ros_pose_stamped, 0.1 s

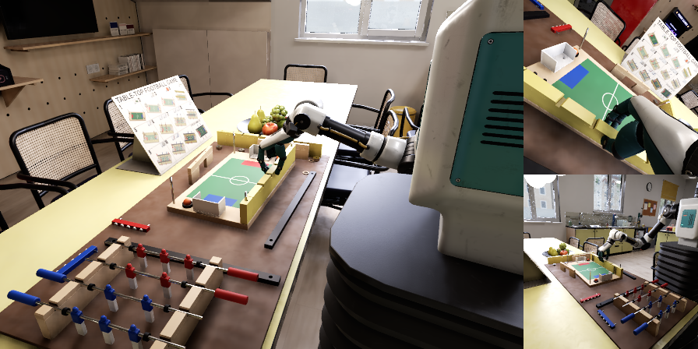R 471 -371 834, -2 -2 -100, 99 10 -2, 15, tips 15 31 124, 24 61 126, 6 61 125, -10 42 56, -22 42 51. Base. Camera 71 478 1286, 41 -80 -45, -89 -46 0
pose: {position: {x: 0.4710, y: -0.3708, z: 0.8342}, orientation: {x: -0.671, y: -0.742, z: 0.014, w: 0.001}}
gripper: {position: 0.0151}
thumb: {thumb_x: 0.0153, thumb_y: 0.0310, thumb_z: 0.1240}
index: {index_x: 0.0239, index_y: 0.0610, index_z: 0.1257}
middle: {middle_x: 0.0061, middle_y: 0.0613, middle_z: 0.1252}
ring: {ring_x: -0.0099, ring_y: 0.0420, ring_z: 0.0560}
little: {little_x: -0.0217, little_y: 0.0419, little_z: 0.0508}
base: {forward: 0.0000, left: 0.0000, turn_left: 0.000}

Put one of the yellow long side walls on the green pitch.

pose: {position: {x: 0.4705, y: -0.3699, z: 0.8341}, orientation: {x: -0.671, y: -0.742, z: 0.014, w: 0.001}}
gripper: {position: 0.0004}
thumb: {thumb_x: 0.0166, thumb_y: 0.0427, thumb_z: 0.1205}
index: {index_x: 0.0226, index_y: 0.0539, index_z: 0.1238}
middle: {middle_x: 0.0059, middle_y: 0.0556, middle_z: 0.1231}
ring: {ring_x: -0.0104, ring_y: 0.0415, ring_z: 0.0566}
little: {little_x: -0.0213, little_y: 0.0419, little_z: 0.0506}
base: {forward: -0.0001, left: 0.0000, turn_left: 0.000}
